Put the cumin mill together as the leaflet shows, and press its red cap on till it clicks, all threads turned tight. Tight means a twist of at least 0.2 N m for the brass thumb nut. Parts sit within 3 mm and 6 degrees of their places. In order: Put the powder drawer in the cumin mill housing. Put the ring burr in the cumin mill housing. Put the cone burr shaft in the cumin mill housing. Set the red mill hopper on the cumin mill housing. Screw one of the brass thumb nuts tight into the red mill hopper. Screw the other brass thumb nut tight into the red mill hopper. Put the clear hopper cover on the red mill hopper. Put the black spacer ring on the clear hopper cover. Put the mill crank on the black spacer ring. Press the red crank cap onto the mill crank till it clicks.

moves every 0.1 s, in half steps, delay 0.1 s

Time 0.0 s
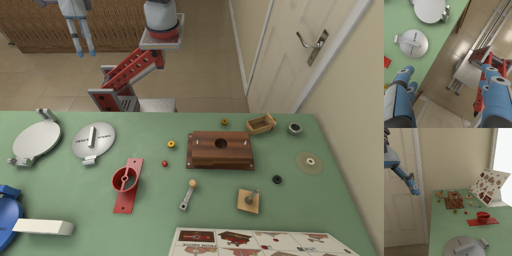C554 R401582404480597487450502587126t518426647i518574647m482574647r482426647e449464479

hold
B500500495
B500500484
B500500467
B500500452
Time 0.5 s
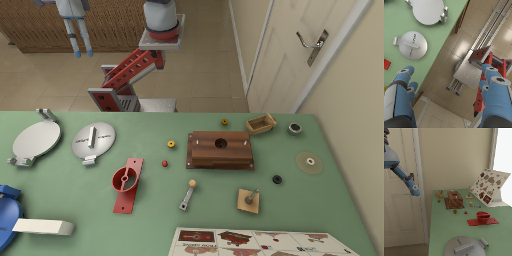C554 R397582404480597488454502589126t518426647i518574647m482574647r482426647e448464477

B500500440
B500500432
B500500428
B500500429
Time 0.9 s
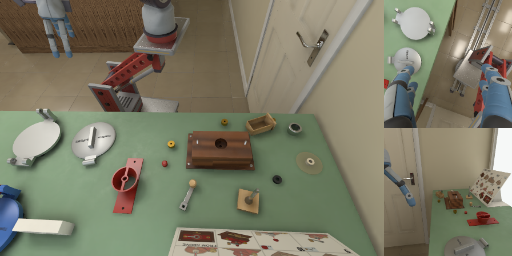C554 R379582406478597492472502596126t518426647i518574647m482574647r482426647e443464468

B500500435
B500500444
B500500456
B500500472
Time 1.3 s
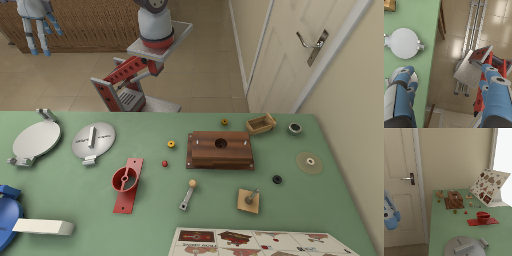C554 R363582411477597496488502599126t518426647i518574647m482574647r482426647e437464461

B500500488
hold
hold
R526498493500498500500t500502500i500499500m500499500r500501500 B500500500
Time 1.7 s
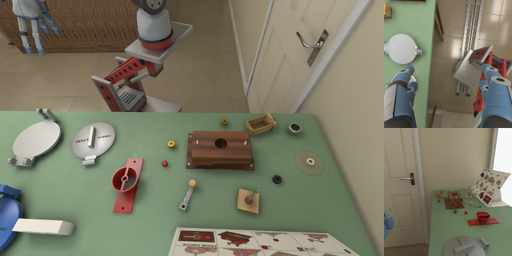C554 R362582412477597496491502600126t518426647i518574647m482574647r482426647e436464460

R555498484503492500500t500505500i500495500m500495500r500505500
R587496475504482502500t500508500i500492500m500492500r500508500
R606494470506472500500t500510500i500490500m500490500r500510500
R617494468508458501500t500510500i500490500m500490500r500510500
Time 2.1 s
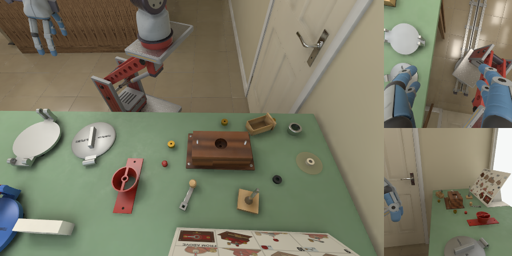C554 R378581407476597496479499598114t518435647i518565647m482565647r482435647e445462464

R620494465511446501500t500507500i500490500m500490500r500510500
R623494465514438501500t500505500i500489500m500489500r500511500
R623494465515434503500t500505500i500489500m500489500r500511500
R623494465515434503500t500506500i500489500m500489500r500511500
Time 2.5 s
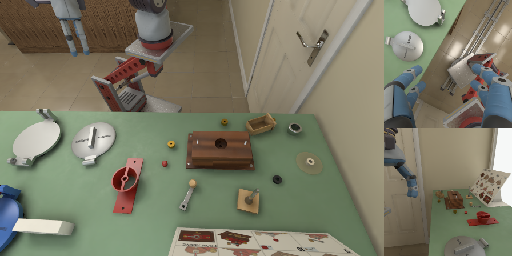C554 R404580400475597496440488579092t518444647i518552647m482552647r482448647e451462471

R625494464516434500500t500507500i500496500m500496500r500504500
R625496464516432500500t500508500i500496500m500496500r500504500
R625496464516432500500i500500499m500500499r500500499
R625494464516432500500i500487499m500487499r500512499
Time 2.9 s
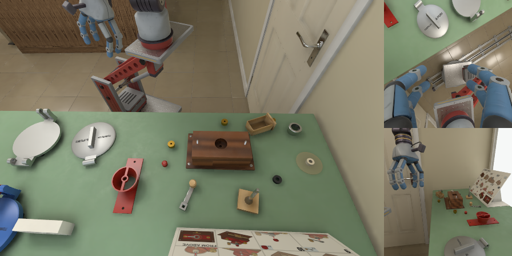C554 R430578393475597495411479540077t518453647i518546647m482546647r482454647e452462472

R623494463517434501500t500498500i500499500m500499500r500501500
R625496464515434503500t500501499i500501500m500501500r500500501
R625496464515432503500t500503499i500504500m500504500r500497500
R625496464517432501500t500503500
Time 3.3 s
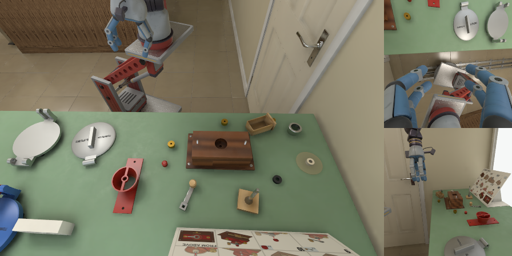C554 R456577386475597494404474491073t518454646i518544647m482544647r482457647e453462465

R626496463517434501500
R626496463517434501500r500499500
R625496464517432501500
R626496463515432503500
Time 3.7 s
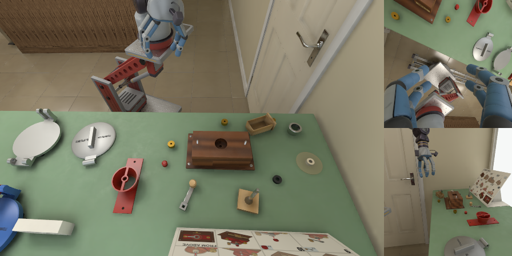C554 R482576378475597494420476444072t518456647i518544646m482544646r482456647e461464453

R626496463515434503500
R625498464517434504500
R623498463517434504500
R625496464517434504500
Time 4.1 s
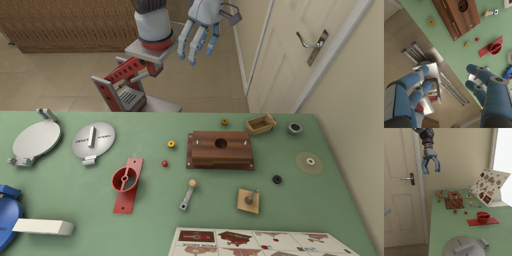C554 R509575371475596493457482411072t518456647i518544646m482544646r482456647e474469441

R625498464517434504500
R623498465515434503500
R623500465515436503500
R623500465514442504500
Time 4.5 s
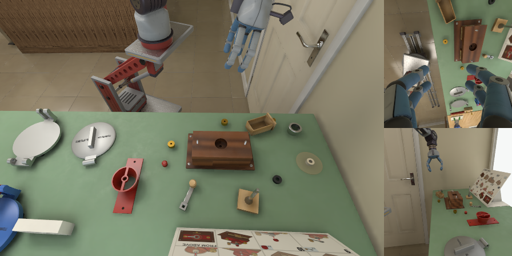C554 R535575363475597492504493400072t518456647i518544646m482544646r482456647e490478431

R623502465511452504500
R616502466507466502500
R606506470506480500500
R581508478503490500500
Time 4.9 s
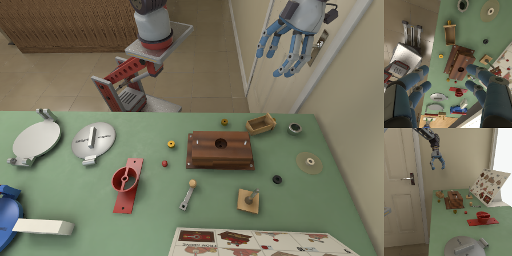C554 R560575356475597492530500405072t518456647i518544646m482544646r482456647e507492422

R552510484
R528506492
R512504495
hold
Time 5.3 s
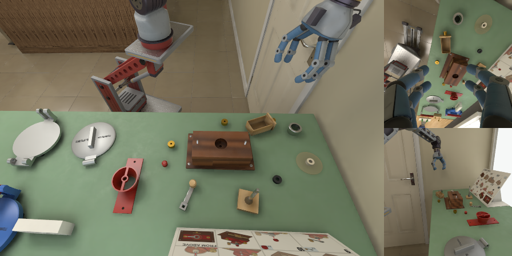C554 R568577354475597492532501405072t518456647i518544646m482544646r482456647e512498419

R502500499
hold
hold
hold
R474498507495510488500
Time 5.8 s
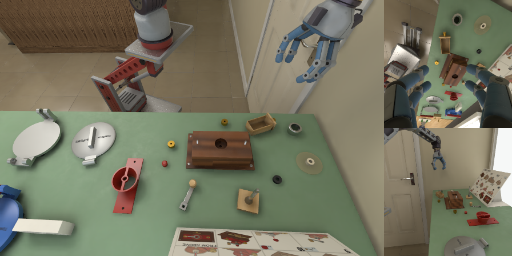C554 R568577354475597492532500405072t518456647i518544646m482544646r482456647e512498419

R447494512489520475500
R422488517485536458500
R415494520484548445500
R403492522488554434500
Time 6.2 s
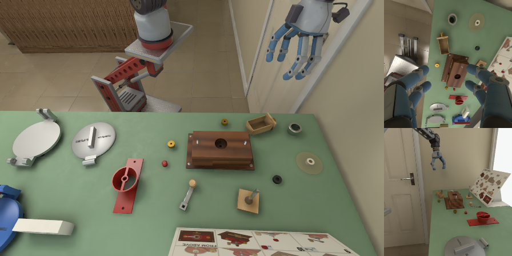C554 R557576356495599487511487401072t518456647i518544646m482544646r482456647e492480429

R405496524493556430500
R416500519498548439500
R435502516501536452500
R447506512505528459500
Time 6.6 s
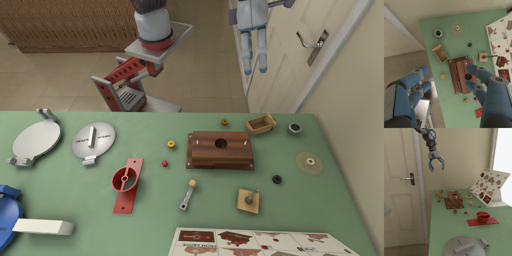C554 R539575360533591477468487406072t518456647i518544646m482544646r482456647e471468443

R452508512504524465500
R458514510503518473500
R468516506503510485500
R481510503502504493500
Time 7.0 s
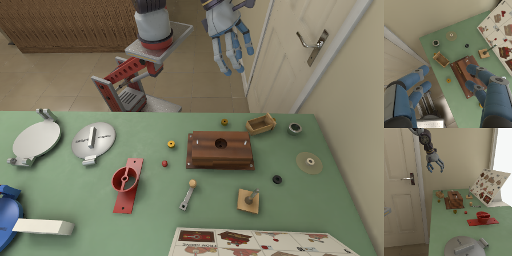C554 R530577363549583472452499412072t518456647i518544646m482544646r482456647e465466446

R494504502500502497500
R498502501
hold
hold
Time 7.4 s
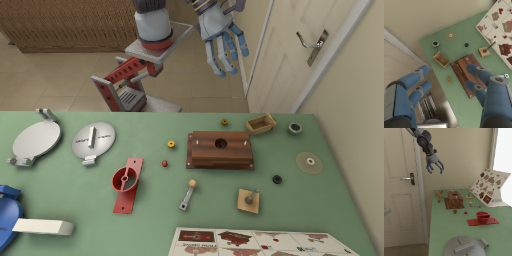C554 R528578363550582472451500413072t518456647i518544646m482544646r482456647e464466446

R500500500
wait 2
R500502500
R502510499e504508499
R503520497e509520498
R504532499e511530501
R502540499e513536500
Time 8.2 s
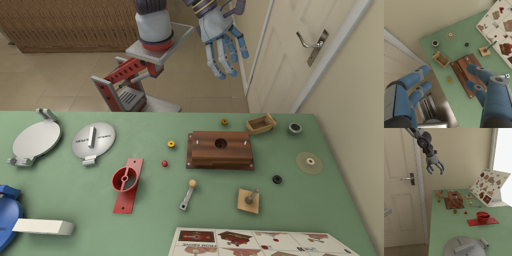C554 R529581362550582472451500413072t518456647i518544646m482544646r482456647e466469445

R502552499e515540495
R500552500e515540495
R500546500e513538500
R498540501e510538502
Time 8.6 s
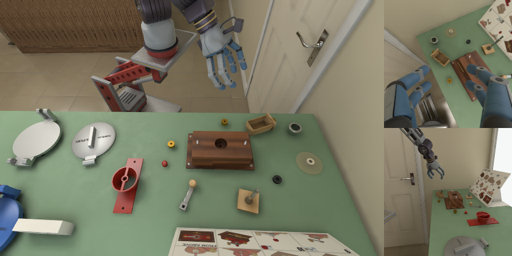C554 R529591362550582472451500413072t518456647i518544646m482544646r482456647e469478445

R500542500e510538502
R500544500e511540501
R500542500e510540502
R498540501e508540503
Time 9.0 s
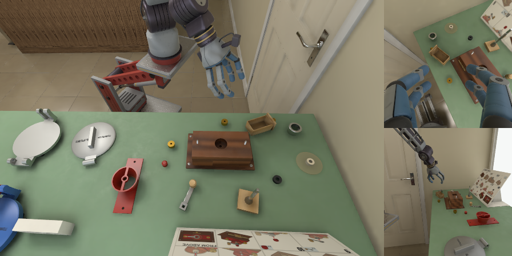C554 R529600362550582472451500413072t518456647i518544646m482544646r482456647e471486445

R498542501e507540502
R498544501e508540501
R498540501e507540502
R500540500e507540502
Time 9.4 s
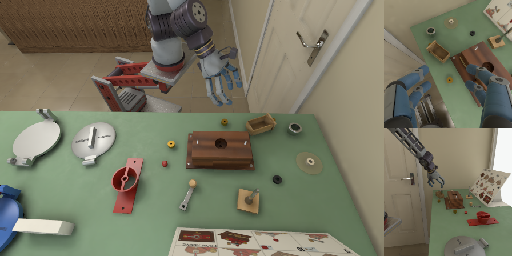C554 R529609362550582472451500413072t518456647i518544646m482544646r482456647e472495445

R500544500e508540501
R498542501e507540502
R498540501e505540503
R498542501e504540502
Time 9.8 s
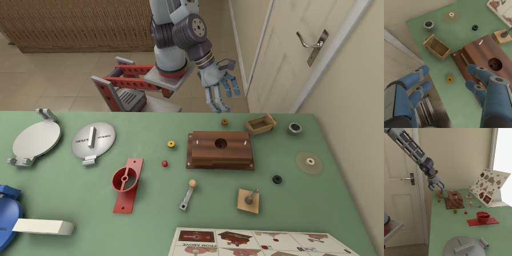C554 R529618363550582472451500413072t518456647i518544646m482544646r482456647e474503446

R498542501e506540500
R498536501e504538505
R498530501e502538509
R498520501e499528508
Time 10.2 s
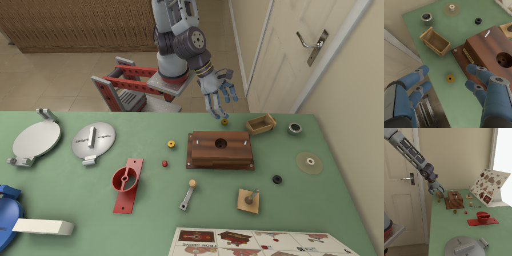C554 R528626363550582472451500413072t518456647i518544646m482544646r482456647e474511447

Re500514506
hold
hold
R502504499
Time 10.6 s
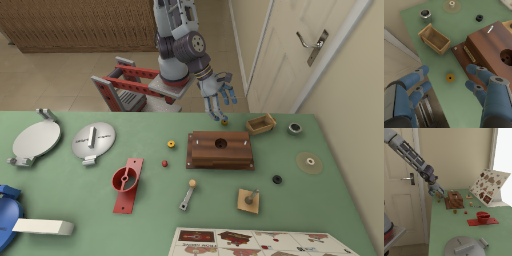C554 R528627363550582472451500413072t518456647i518544646m482544646r482456647e474513448

R502510496t500504500i500496500m500496500r500504500
R503518495t500507500i500493500m500493500r500507500
R505520493t500510500i500490500m500490500r500510500
R505522493t500511500i500489500m500489500r500511500
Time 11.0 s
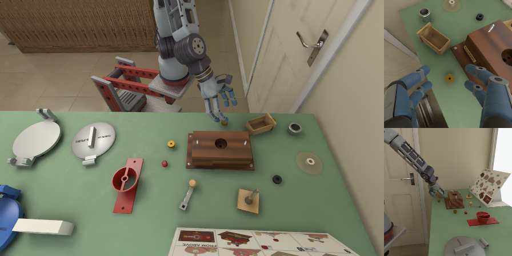C554 R529630362550582472451500413063t518461647i518539646m482539646r482461647e475514444

R505522493t500501500i500498500m500498500r500502500
R503522495500502500500t500509498i500487498m500487498r500513498
R506526495t500502500i500499500m500499500r500502500
R508530493t500504500i500496500m500496500r500504500
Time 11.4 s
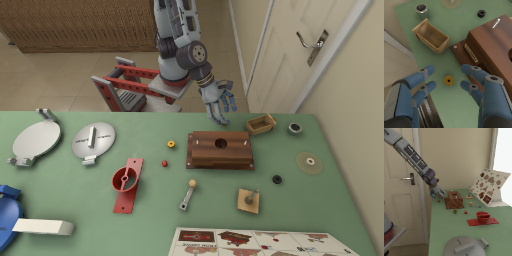C554 R529635361550582472451500413043t518470646i518529646m482529646r482471646e477515439

R508532493t500508499i500488498m500488498r500512498
R506528495t500501500i500499500m500499500r500501500
R506518498
Rr500494501
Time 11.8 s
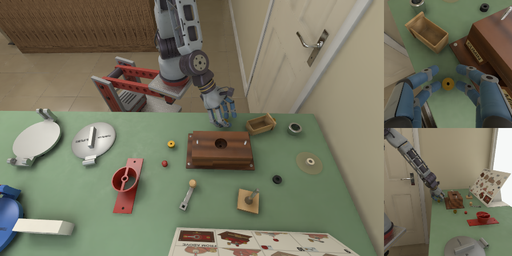C554 R531641359550582472450500413034t518474646i518524646m482524646r482477646e480516434

Ri500503501
hold
Rm500491500r500509500
Rm500492501r500508501
Rm500492501r500509501
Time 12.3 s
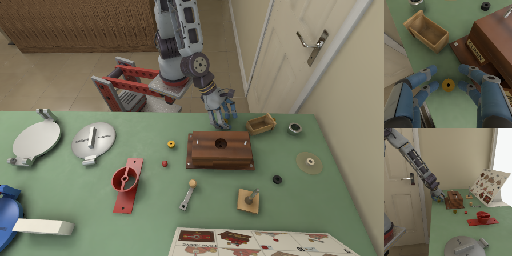C554 R531641359550582472450500413041t518472646i518528647m482524646r482476647e480516434

Rm500491500r500510499
Rm500490499r500511498
Rm500489498r500512497
Rm500488497
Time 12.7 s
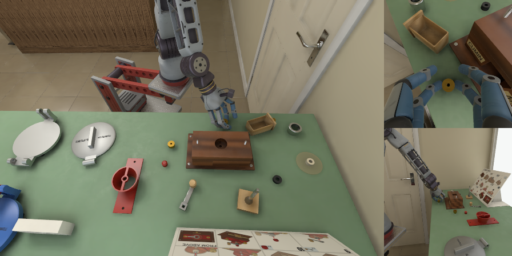C554 R531641359550582472450500413041t518472646i518528647m482519648r482482648e480516434

hold
hold
hold
R500490500
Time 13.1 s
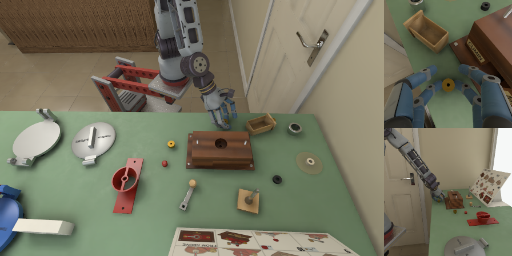C554 R531641359550582471450500413041t518472646i518528647m482519648r482482648e480516434

R500478500
R500470500
R500472500
R500482500
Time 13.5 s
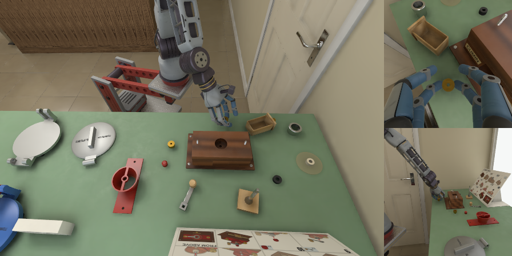C554 R531636360550582472450500413041t518472646i518528647m482519648r482482648e478515438

hold
hold
hold
R523492509
R548488516
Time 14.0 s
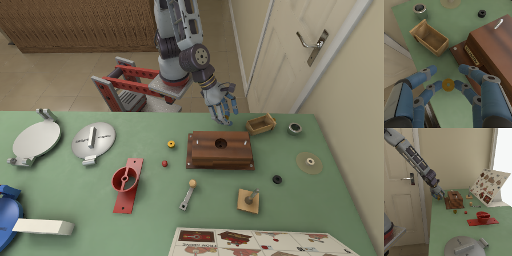C554 R531635360550582472450500413041t518472646i518528647m482519648r482482648e478515439

R561502522
R554522520
R535534513
R512532505
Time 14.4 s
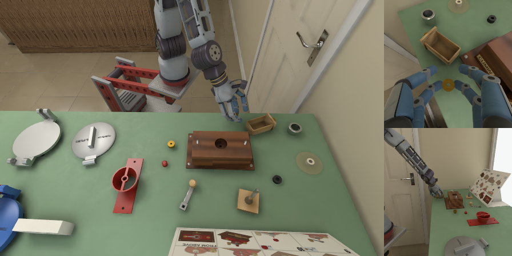C554 R543637364550582472450500413041t518472646i518528647m482518648r482482648e483516438

R501520502
R500506500
hold
hold
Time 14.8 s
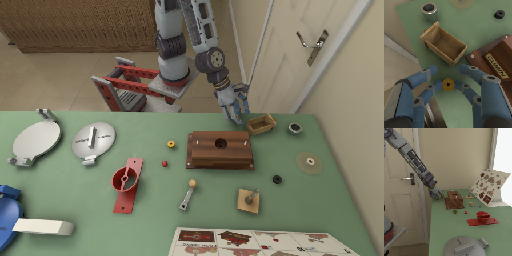C554 R544640364550582472450500413041t518472646i518528647m482518648r482482648e484516436

Rm500509500r500491500
hold
Rm500508499r500492499
Rm500509499r500491499
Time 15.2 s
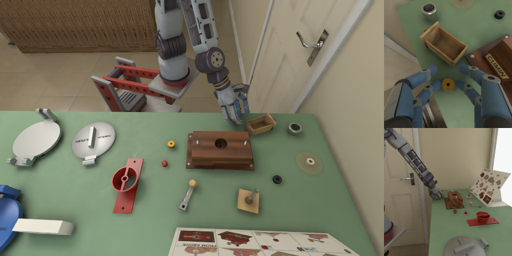C554 R544640364550582472450500413041t518472646i518528647m482526648r482475648e484516436

Rm500504499r500495499
Rr500498500
hold
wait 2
R494482502t500496500i500504500m500502500r500497500
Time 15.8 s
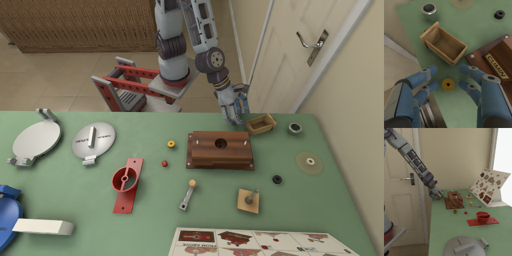C554 R544640364550582472450500413041t518472646i518528647m482530647r482471647e484516436

R490462506501498502500t500493500i500507500m500506499r500494499
R497454505499494508500t500490500i500510500m500509500r500491500
R508460501497488518500t500489500i500511500m500511500r500489500
R516464497497484524500t500491500i500510500m500509500r500491500
